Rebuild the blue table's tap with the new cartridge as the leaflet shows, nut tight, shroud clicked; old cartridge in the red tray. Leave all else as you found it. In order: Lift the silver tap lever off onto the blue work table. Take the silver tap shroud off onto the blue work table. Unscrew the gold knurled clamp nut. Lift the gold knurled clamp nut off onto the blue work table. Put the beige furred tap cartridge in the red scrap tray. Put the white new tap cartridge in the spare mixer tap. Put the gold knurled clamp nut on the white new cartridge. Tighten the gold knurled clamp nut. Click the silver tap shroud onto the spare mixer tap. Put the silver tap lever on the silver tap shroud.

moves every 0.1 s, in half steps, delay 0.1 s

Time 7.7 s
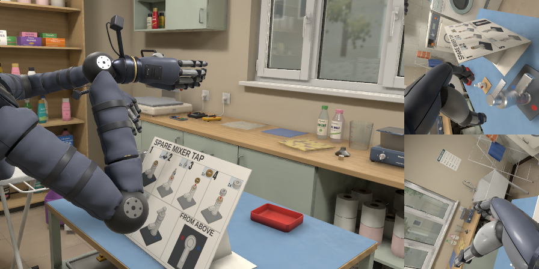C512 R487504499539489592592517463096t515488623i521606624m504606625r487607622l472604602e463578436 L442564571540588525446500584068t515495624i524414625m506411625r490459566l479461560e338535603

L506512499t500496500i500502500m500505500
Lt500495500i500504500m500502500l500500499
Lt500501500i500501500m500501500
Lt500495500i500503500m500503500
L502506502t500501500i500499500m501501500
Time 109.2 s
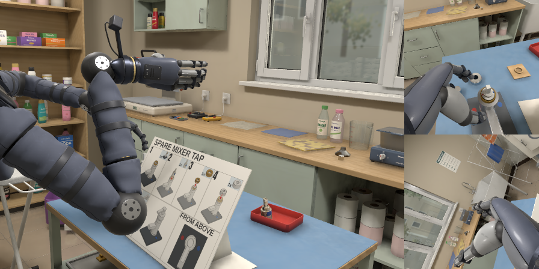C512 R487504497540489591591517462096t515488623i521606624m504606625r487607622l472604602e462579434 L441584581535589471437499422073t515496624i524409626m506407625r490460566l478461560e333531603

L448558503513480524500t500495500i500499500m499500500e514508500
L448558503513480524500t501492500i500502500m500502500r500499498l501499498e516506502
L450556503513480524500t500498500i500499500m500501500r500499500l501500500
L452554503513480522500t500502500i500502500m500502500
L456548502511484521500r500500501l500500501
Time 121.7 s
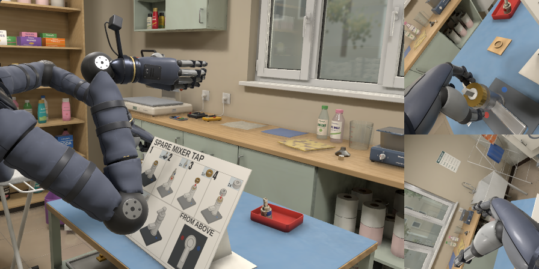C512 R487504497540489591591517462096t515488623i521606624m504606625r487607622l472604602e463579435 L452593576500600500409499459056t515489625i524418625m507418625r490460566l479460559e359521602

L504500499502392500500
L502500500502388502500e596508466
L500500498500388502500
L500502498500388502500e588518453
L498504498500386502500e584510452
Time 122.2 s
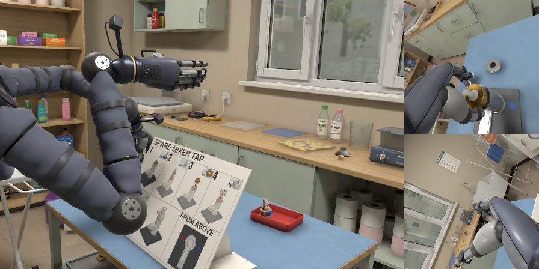C512 R488504497540489591591517462096t515488623i521606624m504606625r487607622l472604602e462578434 L452593577501600500485500401056t515489625i524418625m507418625r490460566l479460559e380524596

Re499500496 L498502498498386502500e577480447
L498500498499388504500e573460443
L502498498500406502500e558460450
L502496498500448500500
L500498500498484500500
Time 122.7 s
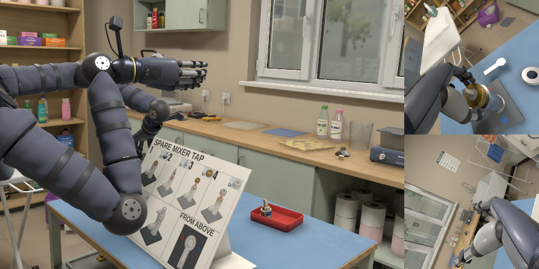C512 R488504497540489591591517462096t515488623i521606624m504606625r487607622l472604602e463579434 L452593576500600500571500429056t515489625i524418625m507418625r490460566l479460559e399520583

hold
L498500500
Lt500494500i500507500m500507500
Lt500497500i500501500m500502500
Lt500484498i500508499m499508498r500499498l500500499
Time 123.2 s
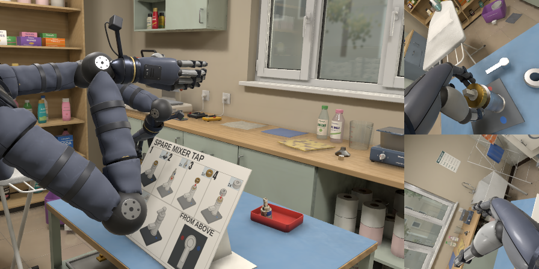C512 R488504497540489591591517462096t515488623i521606624m504606625r487607622l472604602e463578434 L452593576500600499572500431050t515486625i524421626m507421625r490460566l479460559e400519582

L500500500500504500500t500496500i500501500m500505500r500499500l500501500
L500500500500512500500t500501500i501500500
L498498500500526500500t501486498i499507499m500506499r500500499l500500499
L500500500500546500500t502468491i498516497m500514495r500500497l501500498e485480510
L502500502500578500500t503454483i498522495m499520493l501500497
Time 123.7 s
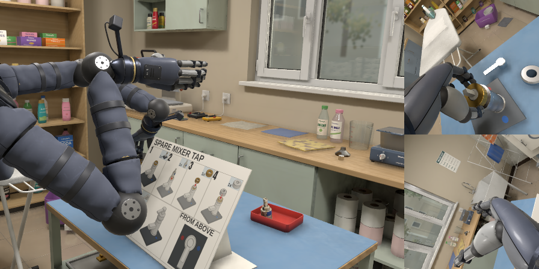C512 R487504497540489591591517462096t515488623i521606624m504606625r487607622l472604602e463578434 L452593576500600499562500422045t516483624i524424625m506424625r490459565l479461559e399518583

L500500502500602500500t503456483r500500497l501499497
L498500502500610500500t504456483i498523494m500522492r500500497e441470539
L498500502500612498500t504459485i497521495m500521493l501500498
L500500502500612498500t503463487i497519496m500519494r500500497l500500498e419478544
L500500502500610500500t502467490i498516497m500516495l500500498
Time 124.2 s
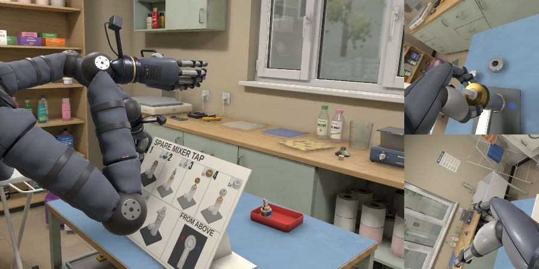C512 R487504497540489591591517462096t515488623i521606624m504606625r487607622l472604602e463578434 L452593576500600500472500404042t515481624i524424625m506424625r490459561l479460555e386511591

L500500500500610500500t502472493i499514498m501513497r500499497l500500498e405514543
L500500500500608500500t501476494i499512498m501511497r500499497l500499498
L500500502500598498500t501478495i499511498m501511497
L500502500498590500500t501481496i498510498m500510497r500499498
L500500500498576500500t501479495l500499499e470486504
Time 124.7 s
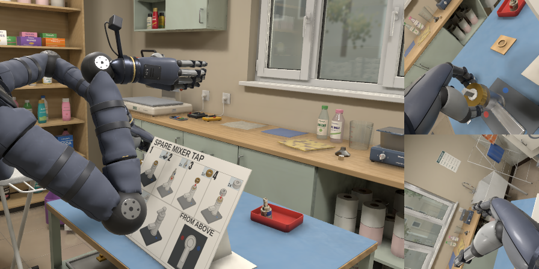C512 R487504497540489591591517462096t515488623i521606624m504606625r487607622l472604602e463578434 L452593576499600501405500469043t515482624i524424625m506424625r490459557l478459552e364512600

L500500500498560498500t501475494i498513498m500513496r499499499
L500500500500552500500t502469491i499516497m500515495r499499499
L500500500500550500500t503465489i498518496m500517494
L500500500500552500500t503465489e491534507
L500500500500556500500m500517495e488566512
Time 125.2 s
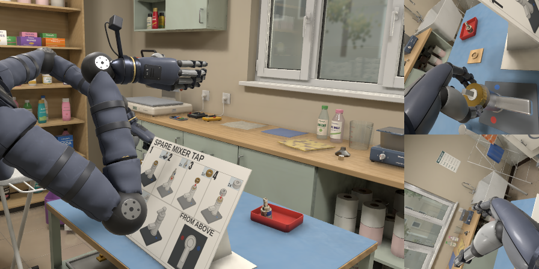C512 R487504497540489591591517462096t515488623i521606624m504606625r487607622l472604602e463578434 L452593576499600500403499523043t515482624i524424625m506424625r490457556l478458551e360510601

L500500500500560500500t503466489m500516495e491578511
L500500500500562500500t502467491i498516497e505572505
Re500500498 L500500500500574498500t502469491i499515497m500515496e524568497
L500500500500592500500t501470492m500514496
L500500500500604500500t501472493i499514498
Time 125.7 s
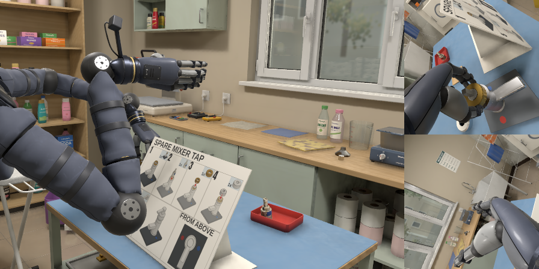C512 R487504497540489591591517462096t515488623i521606624m504606625r487607622l472604602e462578434 L452593576500600500433500575043t515482624i524424625m506424625r490457556l478458551e360528602

L500500500500610500500t502474493m500513496
L500500498500612500500t502475494i498513498
L500500498502614500500m501512497e602496449
L500500498502588500500i498512498
L500500498502544502500
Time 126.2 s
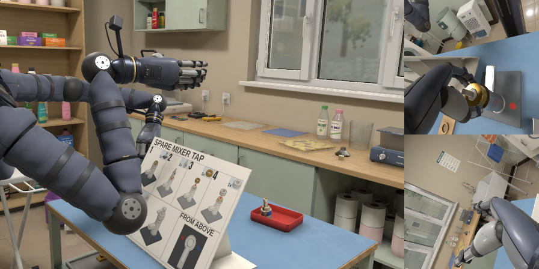C512 R488504497540489591591517462096t515488623i521606624m504606625r487607622l472604602e463578434 L452593576501600499527500596043t515482624i524424626m506424625r490457556l478458551e384534593

hold
L498500500
hold
Lt500486498i499506499m500506499
Lt501500500i500501500m500501500
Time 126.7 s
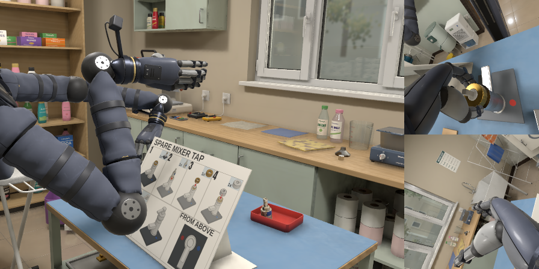C512 R488504497540489591591517462096t515488623i521606624m504606625r487607622l472604602e462578434 L452593576500600499537501593043t516483624i524425626m507424625r490457556l478458551e389533590

L498500500502498500500t500501500i500498500m500499500
L498500500502496500500t500502500i500497500m500497500
L500500502502486500500t500503500i500496500m500496500e489492508
L500500502500472500500t500505500i500495500m500494500r500501502l500501501
L498500500500446500500t500504500m500496500r500502506l501503503
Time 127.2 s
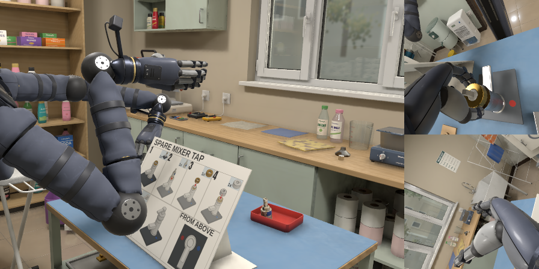C512 R488504497540489591591517462096t515488623i521606624m504606625r487607622l472604602e462578434 L452593576500600500530500595051t515487625i524421626m506421626r490457556l478458551e388533591

L498500500500414500500t500501500m500498500l501502505e423496541
L498500502500394500500r501502504l501501503
L498498502500388498500r500500505l500500502
L500498498500394498500l500500502e409480529
L500498498500408498500e432462520
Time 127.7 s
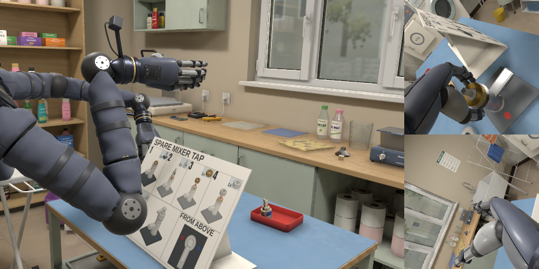C512 R487504497540489591591517462096t515488623i521606624m504606625r487607622l472604602e463578434 L452594577499600501449499586056t515489625i524418626m506418625r490460563l478461556e368531600

L502498498500416498500r500500502
L500500500500424498500l501500502
L500498500500434498500e480464503
Re499502504 L500500498500440500500
L500500498500440500500l500500501e494492501
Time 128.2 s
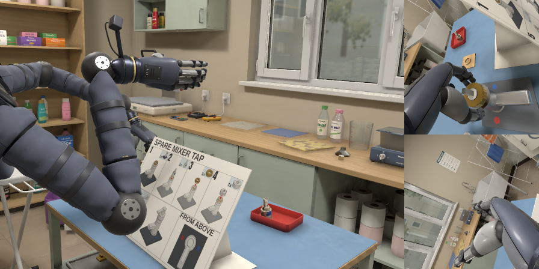C512 R488504497540489591591517462096t515488623i521606624m504606625r487607622l472604602e462578434 L452593577500600501405499532056t515489625i524418626m506418625r490460566l479461559e356522603

L500500498500436500500
L502498500500432500500
L500500500500432500500
L502498500500422498500
L502500500500408500500e555506488
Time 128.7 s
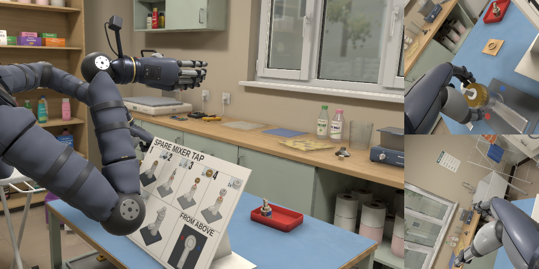C512 R487504497540489591591517462096t515488623i521606624m504606625r487607622l472604602e462579434 L452593576499600500404499472056t515489625i524418626m506418625r490460566l479461559e357522603

L502500500500398500500
L502500500502392502500e593502471
L502500500502388502500
L500500498500386502500
L498500498500386502500e585522456
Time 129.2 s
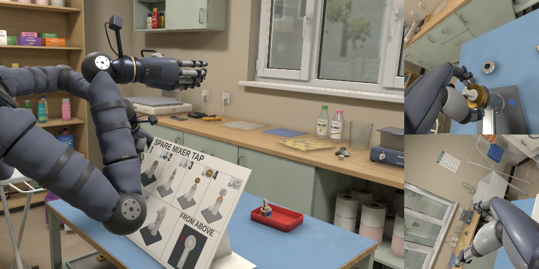C512 R488504497540489591591517462096t515488623i521606624m504606625r487607622l472604602e462579435 L452593576501600500469500405056t515489625i524418626m506418625r490460566l479461559e377524597

L498502498500388502500e582502452
Re502500498 L500502498498388502500e575472447
L500500498498388502500e567454446
L500496500500412502500e549462457
L502496500500456502500
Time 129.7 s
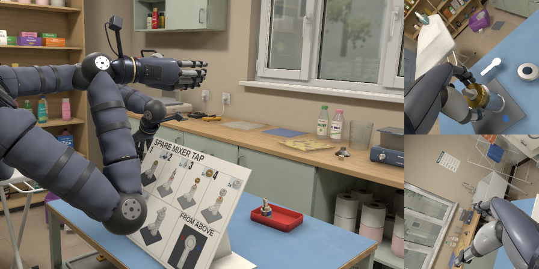C512 R488504497540489591591517462096t515488623i521606624m504606625r487607622l472604602e463579434 L452594576500600500565499424056t515489625i524418626m506418625r490460566l479461559e397522585

hold
hold
L498500500
Lt500492500i499509500m500505500
Lt500490500i499510500
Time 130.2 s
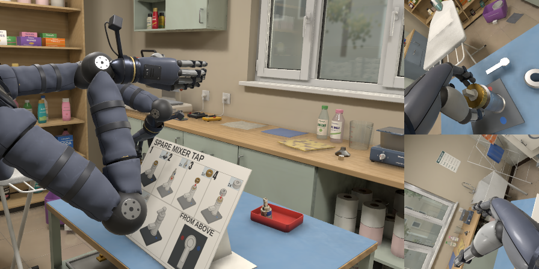C512 R487504497540489591591517462096t515488623i521606624m504606625r487607622l472604602e463578434 L452593576500600500573500432056t515489625i524418626m506418625r490460566l479461559e400520582

L500500500500502500500t500495500i500505500m500505500
L500500500500504500500t500501500m500505500
L500500500500514500500t500500499i500502500m500501500
L500500500500528500500t501482497i499510498m500507498r500500498l500500499
L500500500500554500500t502465490i498518496m500514495r500500497l501500497e480480515
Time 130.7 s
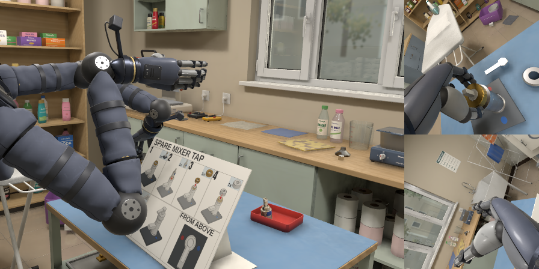C512 R487504497540489591591517462096t515488623i521606624m504606625r487607622l472604602e463578434 L452593576500600500568500426047t516485625i524423626m506423626r490460566l479461559e399520582

L500500500500586500500t504454483i498524493m499521492
L500498500500606500500r500500497e452468533
L500498500500610500500t504457484m499521493r500500497l501499498
L500498502500610498500t504460486i497522494m500520494l501499498e427474542
L500498502500612498500t503465489i497519496m500517495r500500497l500500498
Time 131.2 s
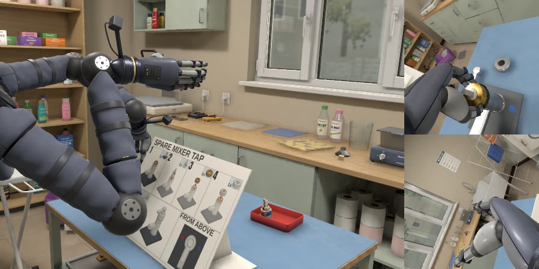C512 R487504497540489591591517462096t515488623i521606624m504606625r487607622l472604602e463579434 L452594576499600500489500401042t515482624i525425625m505425625r490460562l479460556e389513589

L500500500500612500500t503470492i497516497m501513496r500500497l500500498e413486540
L500500500500612500500t502476494i498513497m501511497l500500498e403506542
L498500500500606500500t502480496i498511498m501509498r500499497l500499498
L498500500498594500500t501483497i499510498m500508498l500499498
L500500500498586500500t501482497i498512498m500509498
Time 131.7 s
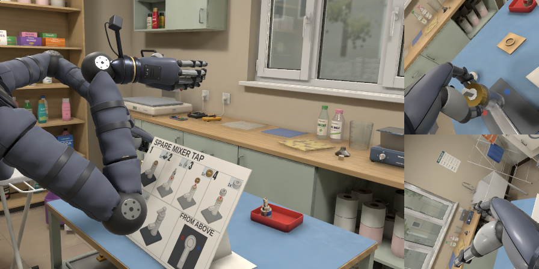C512 R487504497540489591591517462096t515488623i521606624m504606625r487607622l472604602e463578434 L452594576499600501410500457043t516482624i524424626m506424625r490460558l479460552e366512600

L500500498498572500500t501477495i498514497m500511497r500499499l500499499
L498500500498558498500t502471493i498517497m500514496
L498500500498552500500t503469491i498518496m500515495r499499499
L500500500500550500500t503468491m500516495r499499499e498512502
L500500500500552500500t503469491e491546509
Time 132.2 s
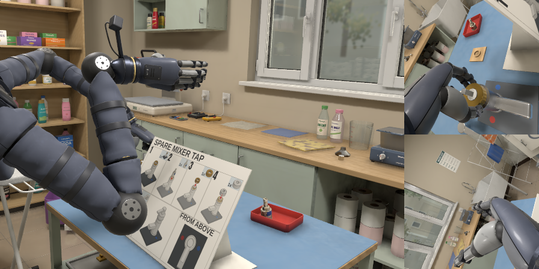C512 R488504497540489591591517462096t515488623i521606624m504606625r487607622l472604602e463579434 L452594576499600501401499516043t515482624i524425626m506424625r490458556l478459551e360510601

L500500500500556500500m500515495r500499499e488568512
L500500500500560500500t503470492m500514496e499568506
L500500500500562500500t502471492i498516496e510564503
L500500500500578500500t502472493i498516497r500499500e529568494
L500500500500596500500t501474493i498515497m501512496
